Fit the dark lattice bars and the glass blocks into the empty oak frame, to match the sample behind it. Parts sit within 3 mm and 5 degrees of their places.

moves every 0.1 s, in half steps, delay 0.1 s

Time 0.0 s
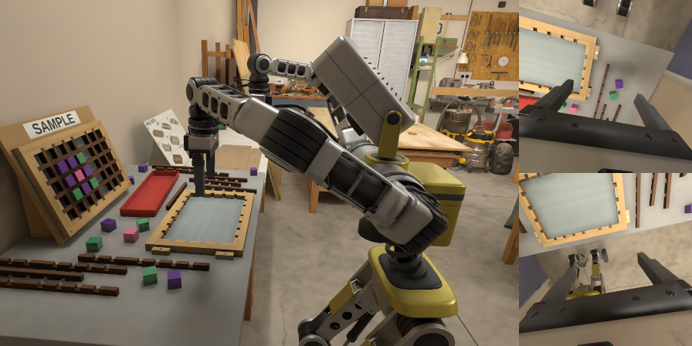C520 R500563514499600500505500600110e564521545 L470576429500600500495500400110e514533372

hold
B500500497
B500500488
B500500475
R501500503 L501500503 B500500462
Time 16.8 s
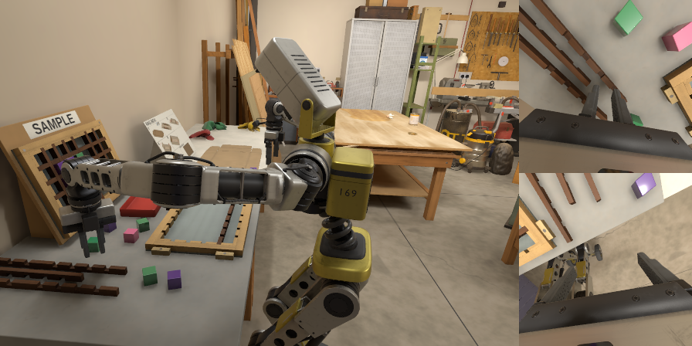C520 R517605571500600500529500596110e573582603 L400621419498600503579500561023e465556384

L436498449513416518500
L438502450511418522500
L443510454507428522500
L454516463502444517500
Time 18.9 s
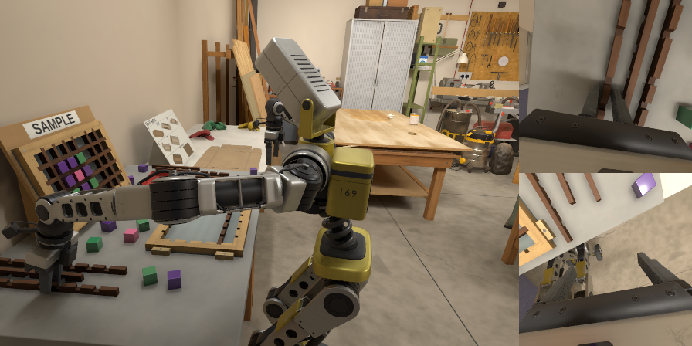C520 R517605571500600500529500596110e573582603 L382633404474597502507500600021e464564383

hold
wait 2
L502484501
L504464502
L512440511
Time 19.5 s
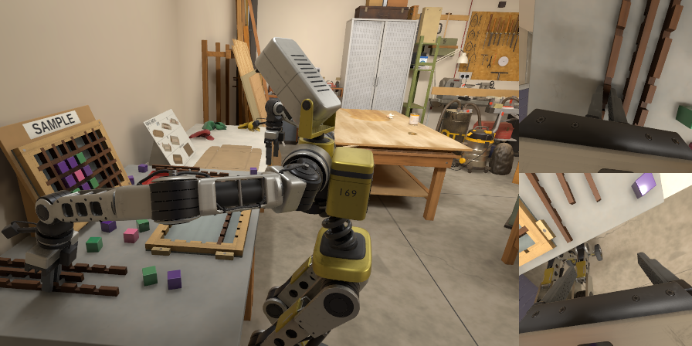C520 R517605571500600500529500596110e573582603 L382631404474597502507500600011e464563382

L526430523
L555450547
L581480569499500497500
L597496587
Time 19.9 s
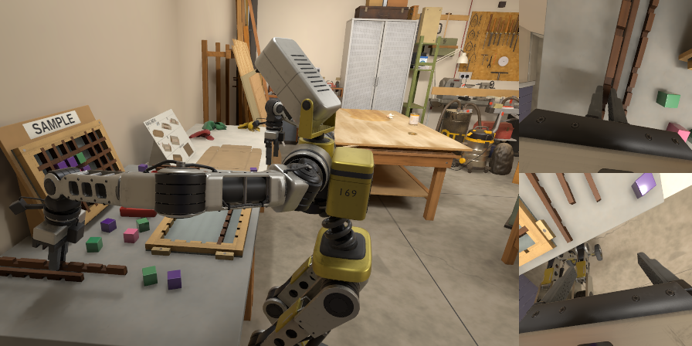C520 R517605571500600500529500596110e573582603 L388620409474596502507500600011e468558378

L602500598501502498500
L599500604501514498500
L595500604501528498500e498484508
L587502606501548498500e492482516
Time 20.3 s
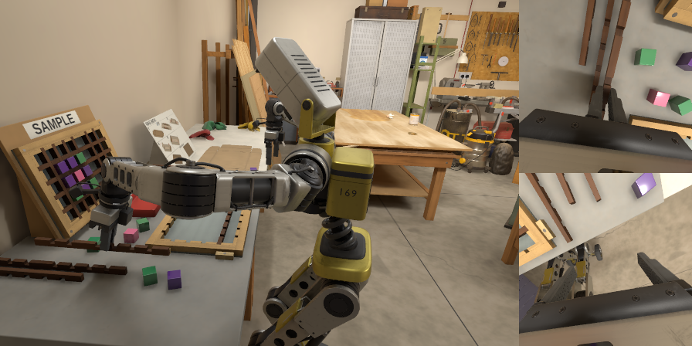C520 R517605571500600500529500596110e573582603 L409620429474597502511500599011e472556375

L581502608501566498500e485484524
L573500610503576499500
L568500612504582497500
L562502611505586496500
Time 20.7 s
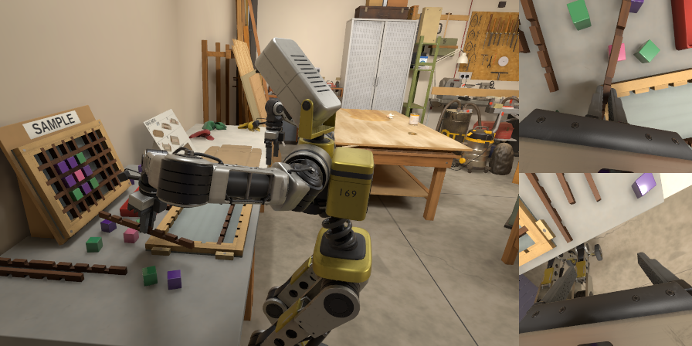C520 R517605571500600500529500596110e573582603 L426620451478597513552500586011e469553380

L557502611506586492500
L551500610506586489500
L544502606506584489500e458508582
L535514593505574491500e463514580
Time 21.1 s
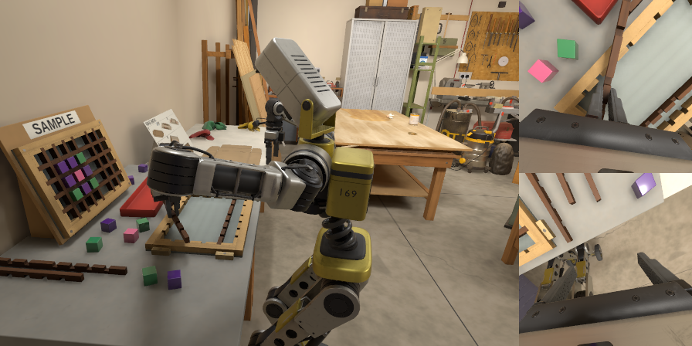C520 R517605571500600500529500596110e573582603 L440620477499597525595493531011e458554397

L525526574504558493500
L514528546503538495500
L507522522502518496500
L501514507500506500500
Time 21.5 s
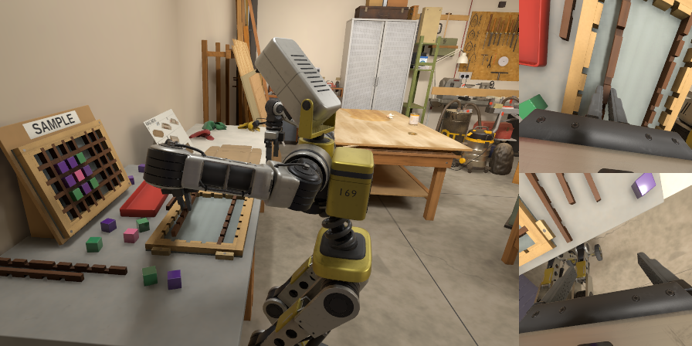C520 R517605571500600500529500596110e573582603 L445624490512596525599488496011e454557407

L499508502
L500506500500500500500
hold
hold
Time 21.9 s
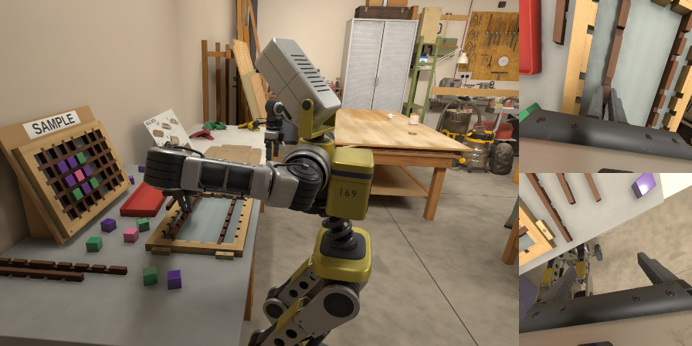C520 R517605571500600500529500596110e573582603 L445626491513596525599488493011e454559409

hold
L501502498
L499506497
L499508497
L500506496
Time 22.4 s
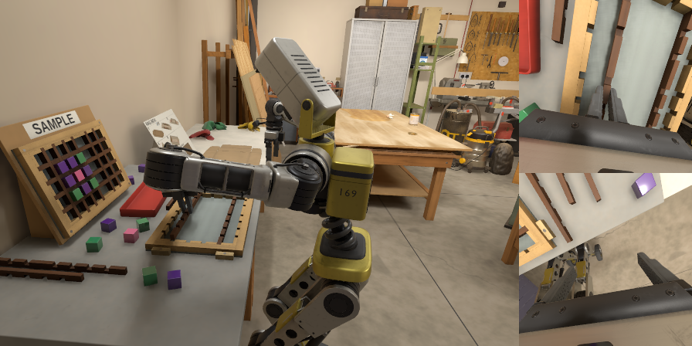C520 R517605571500600500529500596110e573582603 L445627491513596525599488493011e454560408

L498504495
L496504495498500499500
L495506497498500504500
L496510498499500511500
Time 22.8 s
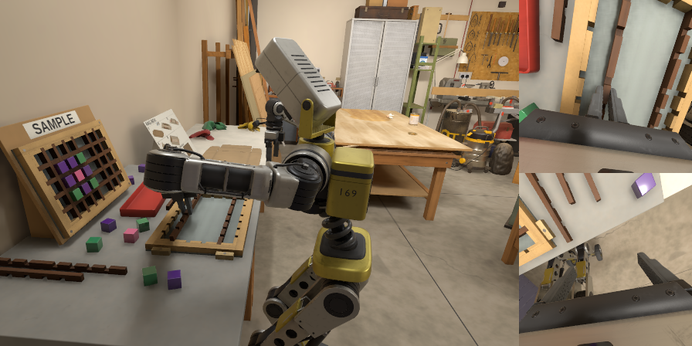C520 R517605571500600500529500596110e573582603 L445628490514596526599488493011e454560408

L496512498500500513500
L498510499502500514500
L498510499501500512500
L498510499501500507500
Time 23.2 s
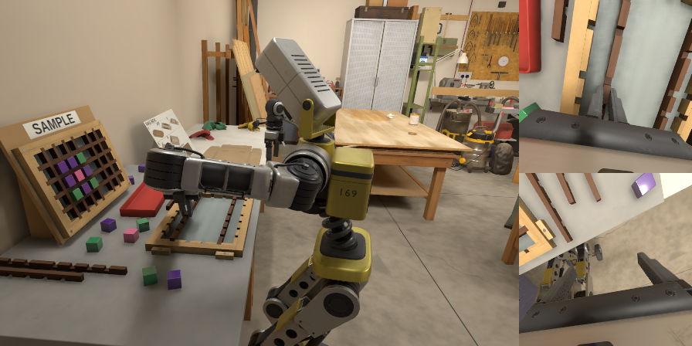C520 R517605571500600500529500596110e573582603 L445630490506597525600496493011e454559408

L498510499500500504500
L498512499
L498510499
hold
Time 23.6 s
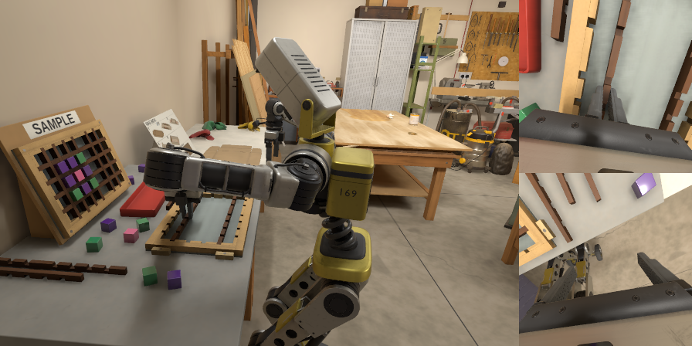C520 R517605571500600500529500596110e573582603 L445632490502597526600500493011e454559408

hold
L500500500500500500500
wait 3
L500500500500500500512
hold
hold
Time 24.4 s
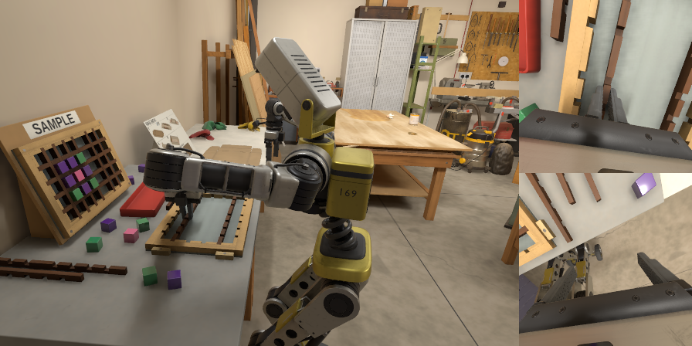C520 R517605571500600500529500596110e573582603 L445632490502597526600500493016e454559407

hold
L500494500
L498478499
L492460494498496499500
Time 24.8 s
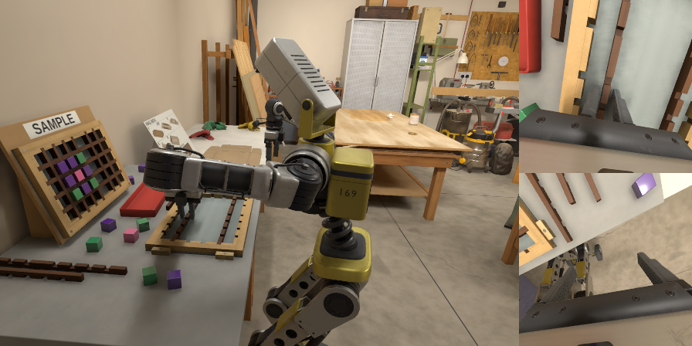C520 R517605571500600500529500596110e573582603 L444631490502597526600500493023e454559407

L481446481494488499500
L464448461491474500500
L438470432485456499500
L418492410478442495500
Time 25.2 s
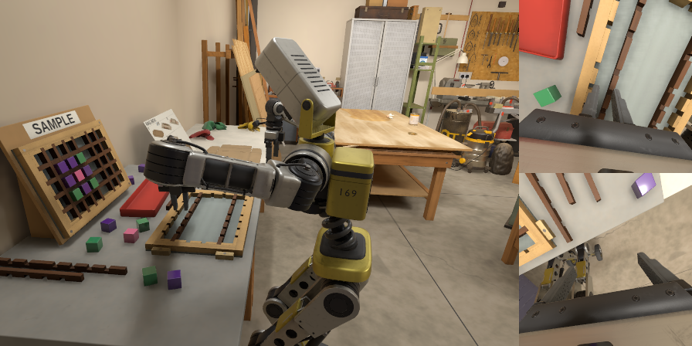C520 R517605571500600500529500596110e573582603 L439621484499598521600500507023e456554404

L409502398474436493500e508490484
L406502395477432492500e506494489
L404500394486430493500e505500487
L403502396493430496500
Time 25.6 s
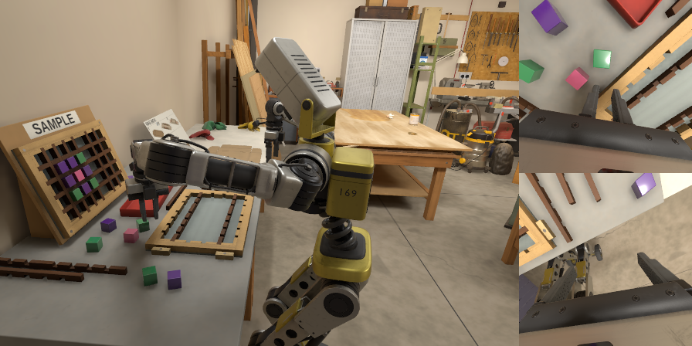C520 R517605571500600500529500596110e573582603 L419620463498600505585499552023e458553400

L402500397502432505500
L401500401507432513500
R500500500 L399500400510432519500
L401504404509434523500
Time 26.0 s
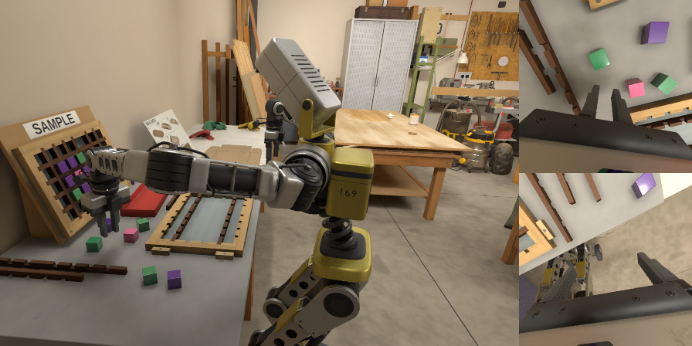C520 R517605571500600500529500596110e573582603 L398620441492600505549499587023e459555395

L410512413506440523500
L428516431503452520500
L453516455502470513500
L477512479501486507500
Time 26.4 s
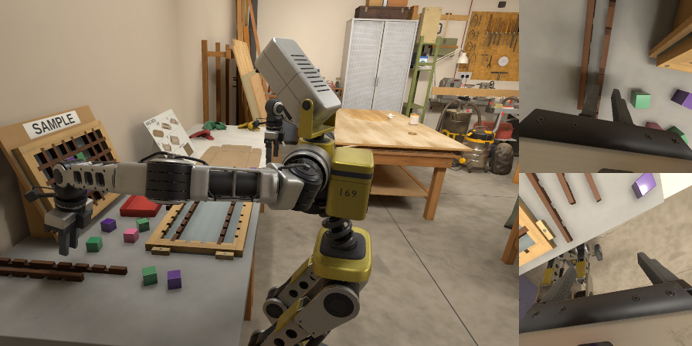C520 R517605571500600500529500596110e573582603 L381623423476597503509499600023e459560392

L491508495
hold
hold
hold
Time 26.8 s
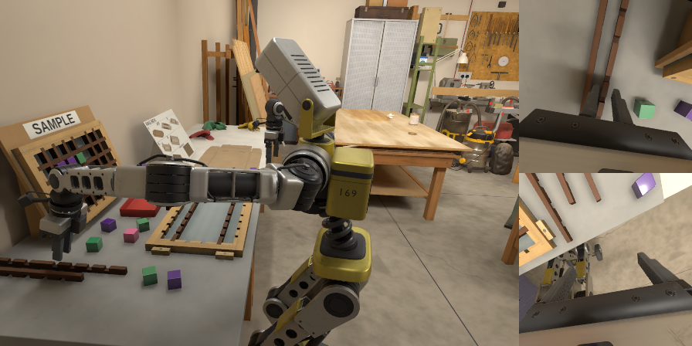C520 R517605571500600500529500596110e573582603 L379624423475597502507499600023e459560392

L500516500499500502500
L499530502e498504504
L500540500
L499536502
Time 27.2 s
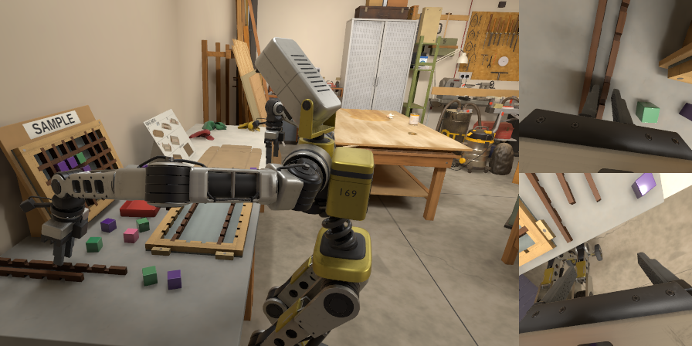C520 R517605571500600500529500596110e573582603 L379629423474597502507500600023e459561393

L501528498
L500514500
hold
hold
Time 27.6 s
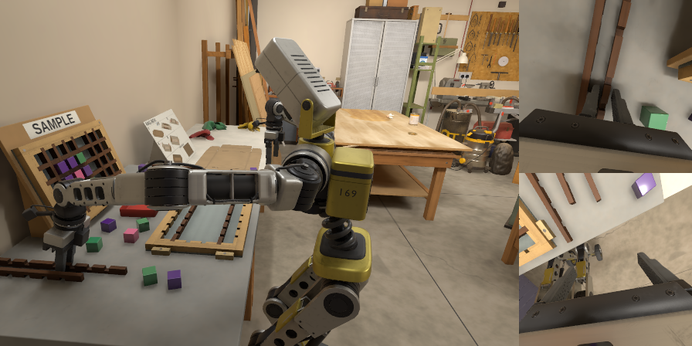C520 R517605571500600500529500596110e573582603 L379633423474596502507500600023e458563393

L500500500500500500477
hold
hold
hold
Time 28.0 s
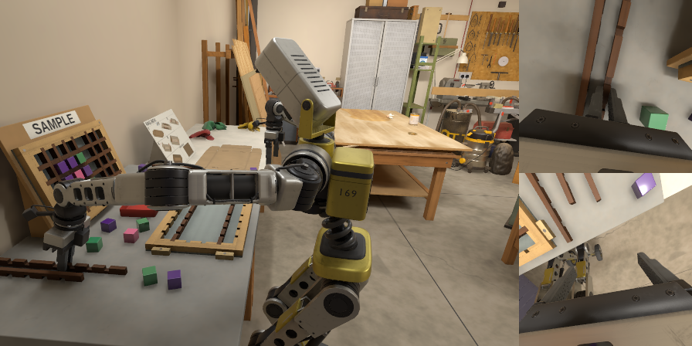C520 R517605571500600500529500596110e573582603 L379633423474596502507500600011e458563393

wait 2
L500484500
L504464500
L516440504
L535432507
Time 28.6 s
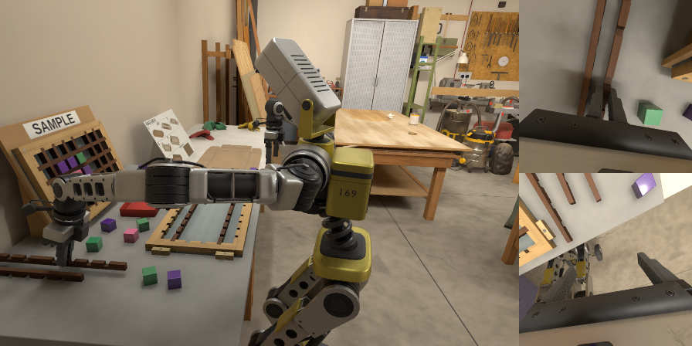C520 R517605571500600500529500596110e573582603 L381626423474596502507500600011e459560391

L569450515
L602480524e545486435
L621498536e543498439
L627500546500502500500
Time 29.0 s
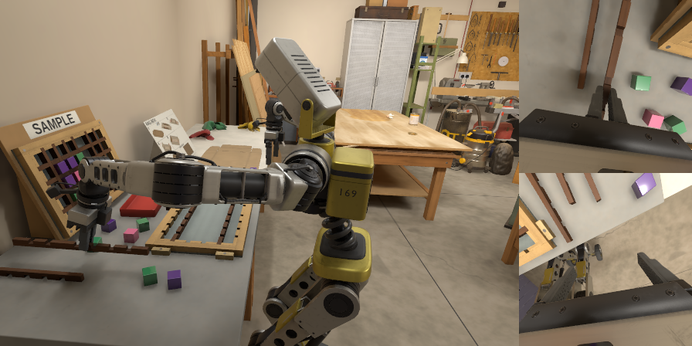C520 R517605571500600500529500596110e573582603 L397620427473596502507500600011e466556383

L623500555499512497500
L617500561499526497500
L606502569499546497500
L600502577501564498500e502494501
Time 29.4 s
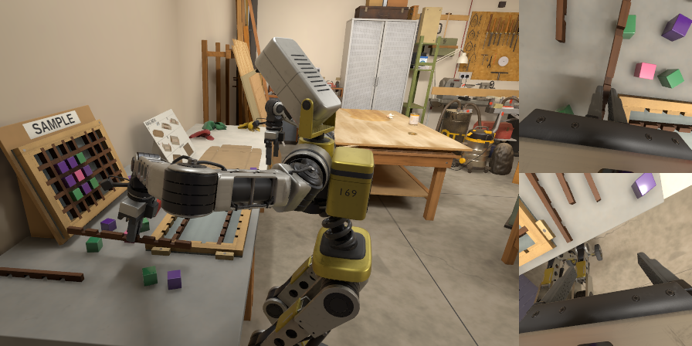C520 R517605571500600500529500596110e573582603 L425620440474596506525501597011e473556374

L590500587501578498500e491490513
L584500594504584497500e481488528
L576502601505586494500
L569502606506586492500
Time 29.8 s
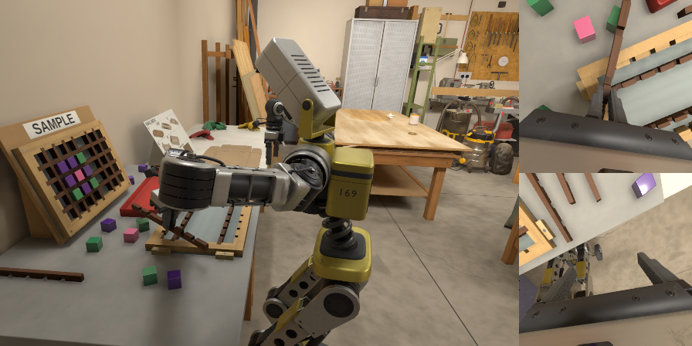C520 R517605571500600500529500596110e573582603 L441620457481596519569500572011e471554377

L561502613506586489500
L551502614506584489500
L540514604506576489500
L529526587503562490500e459516587
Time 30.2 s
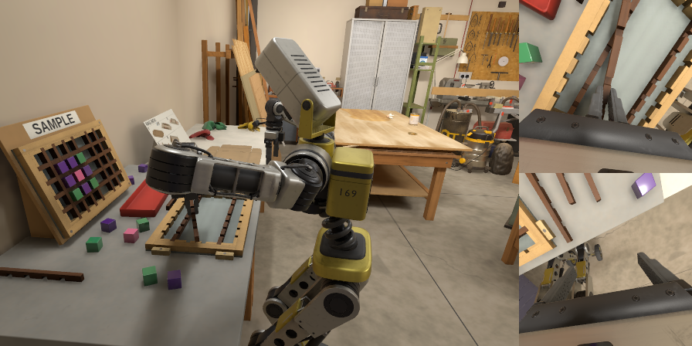C520 R517605571500600500529500596110e573582603 L453620480503596527598492519011e461553392

L517528558503540495500
L507522531501520498500
L502514510
L501508503
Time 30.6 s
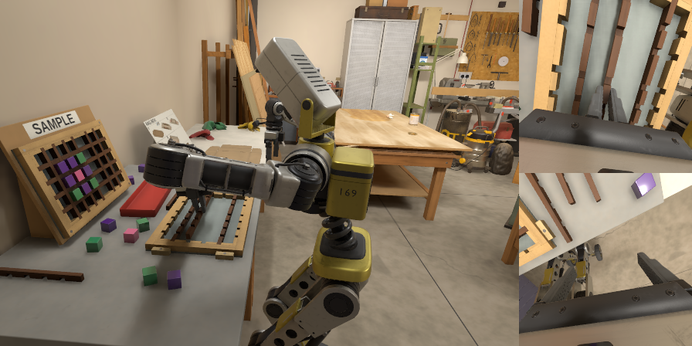C520 R517605571500600500529500596110e573582603 L456626490513596525599488493011e455556406

L500506500
L500504500
hold
hold
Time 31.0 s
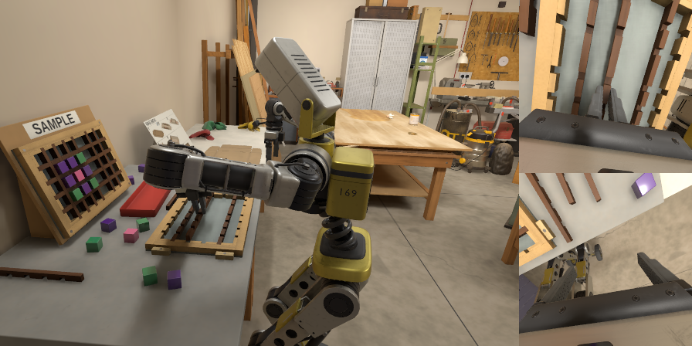C520 R517605571500600500529500596110e573582603 L456627490513596525599488493011e455557406

hold
L500504500
L498508499501500498500
L497506496
L499504493
L498504495
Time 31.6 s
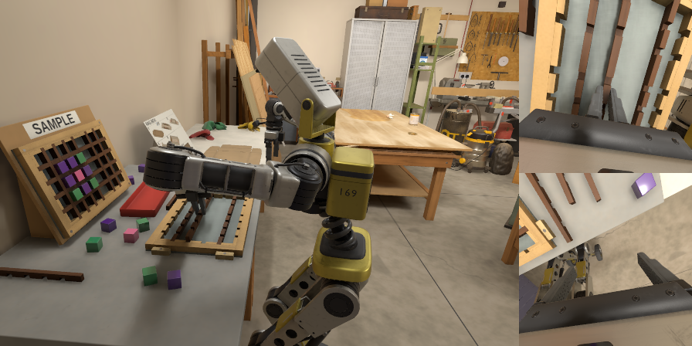C520 R517605571500600500529500596110e573582603 L456628490514596526599488493011e454558405

L495502497499500502500
L496506500499500506500
L496510500500500513500
L497512501501500516500
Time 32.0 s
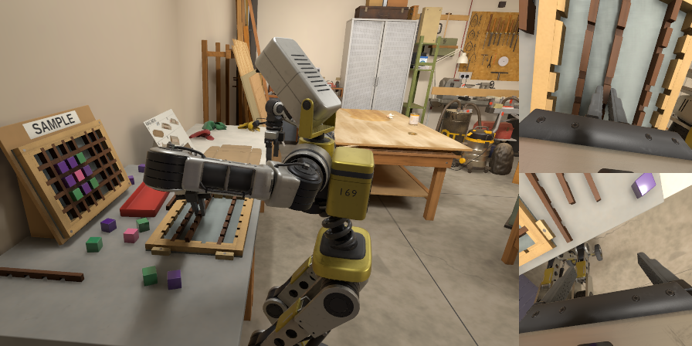C520 R517605571500600500529500596110e573582603 L456628490512596525599489493011e454558406

L497510501502500514500
L497510501502500510500
L497510501
L497510501
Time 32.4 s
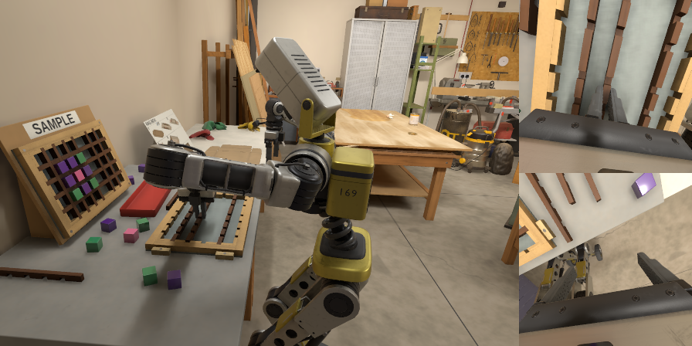C520 R517605571500600500529500596110e573582603 L456631490503597526600499493011e455557406

L497508501
hold
L498504499499500502500
hold
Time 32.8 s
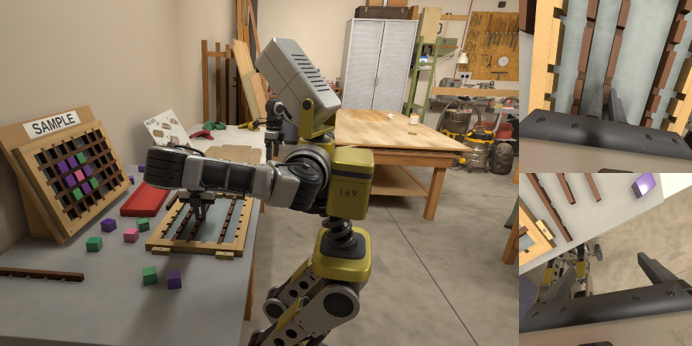C520 R517605571500600500529500596110e573582603 L456632490503596526600499493011e454557406

hold
L500500500500500500500
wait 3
L500500500500500500512
hold
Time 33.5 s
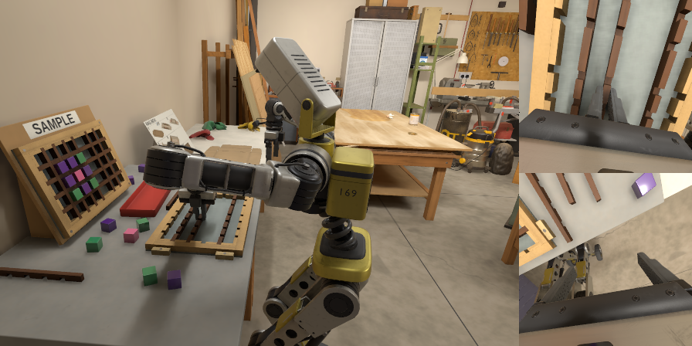C520 R517605571500600500529500596110e573582603 L456632490502596526600500493011e454557406

hold
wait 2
L498486499
L498468499
L501436485496500500500
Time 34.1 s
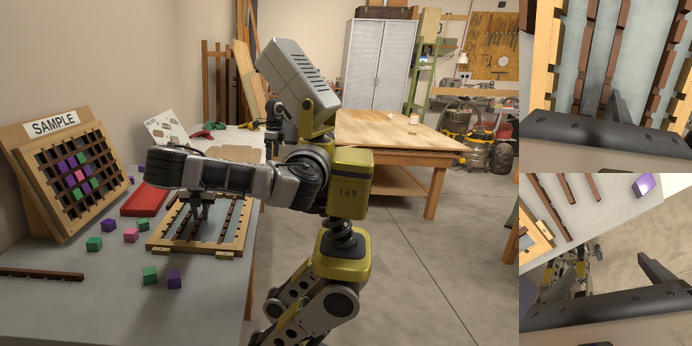C520 R517605571500600500529500596110e573582603 L456631489502596526600500493023e455557406

L505406464493500501500
L513396428488500501500
L520406393479500501500e549456424
L524438371475500500500e553474415
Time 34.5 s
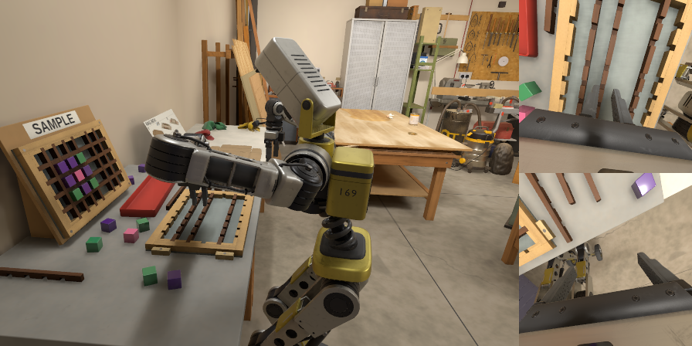C520 R517605571500600500529500596110e573582603 L457613482501598522600500493023e459549398

L527472361475500500500e556498410
L527496356478500500500
L526502356482500500500
L526502358488500501500
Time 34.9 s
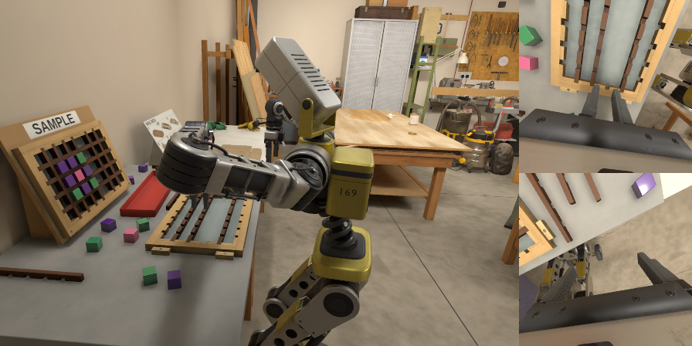C520 R517605571500600500529500596110e573582603 L462605453500600506600500493023e472548378

L527500361
L525502373
L521502389496500498500
L516502422
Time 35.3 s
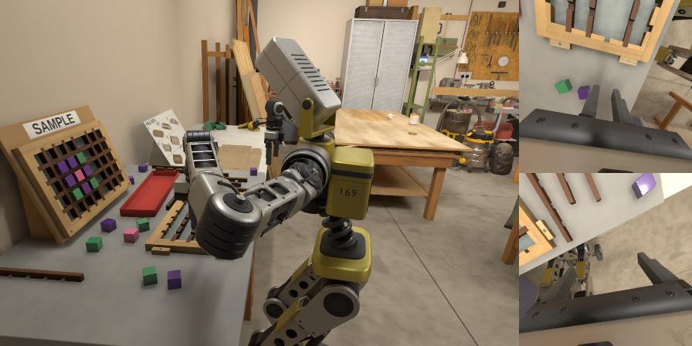C520 R517605571500600500529500596110e573582603 L467605425499600502600501493023e493565358

L508502455
L504502479
hold
hold
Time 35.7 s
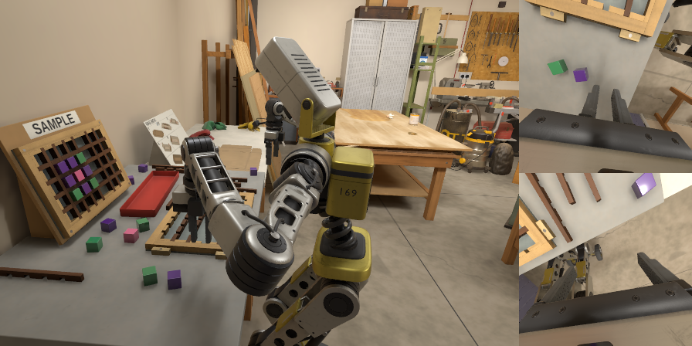C520 R517605571500600500529500596110e573582603 L470605413500600501600500493023e503574353

hold
hold
R498500499498498499500
R496502500498494499500
R495502502497492501500
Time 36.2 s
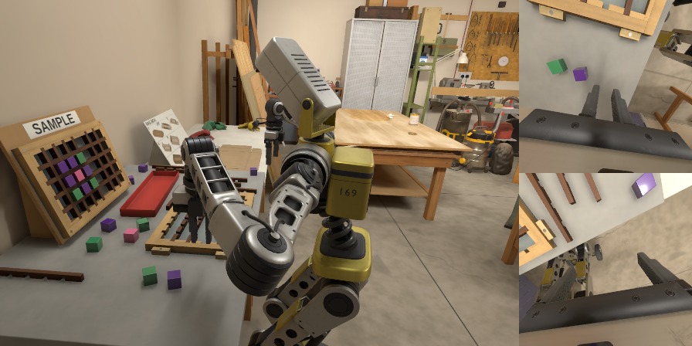C520 R517605571500600500529501596110e573582603 L470605413500600500600500493023e503574353

R492502503495488502500e494514499
R488502501492482503500
R484504501492478503500e493510501
R481506501490474502500e488512501
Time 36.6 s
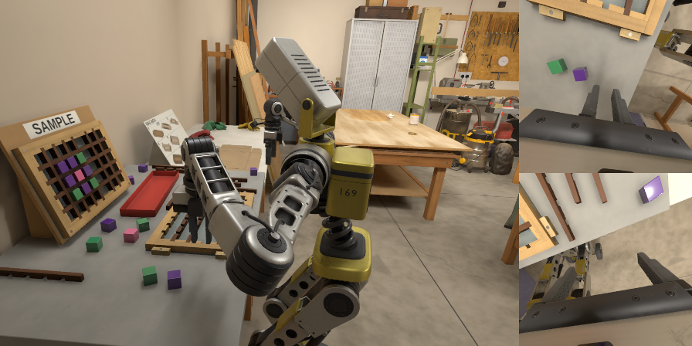C520 R515606571499600496520504598110e573583603 L470605413500600500600500493023e502574353

R477506501489470503500e490514502
R475506500487466507500e489514499
R470508500487462507500e484516501
R468508501486458509500
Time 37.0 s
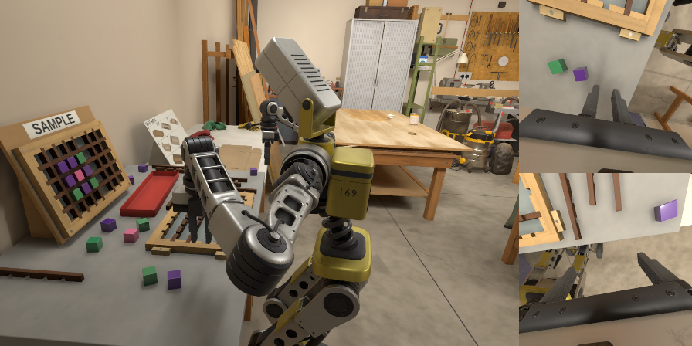C520 R510607571498599487497512599110e570586603 L470605413500600500600500493023e502574353

R464508499487454511500
R462510498487450511500e477516501
R460510499488448514500e470510500
R458512498487446516500e469510499
